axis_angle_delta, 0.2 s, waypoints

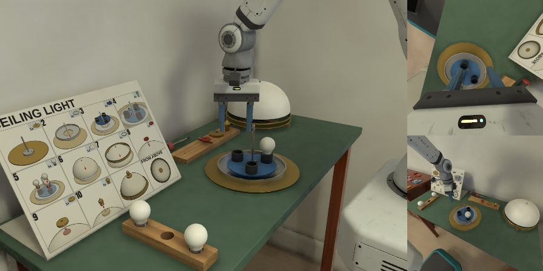R 515 11 168, 0 -1 -100, 78 62 0, 56. Base. Camera -10 744 497, 61 -70 -37, -76 -65 -1

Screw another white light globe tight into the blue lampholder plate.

position: 0.5 5.9 -0.9; rotation: 0.00 0.00 1.00 17.5
base: 0.0 0.0 0.0
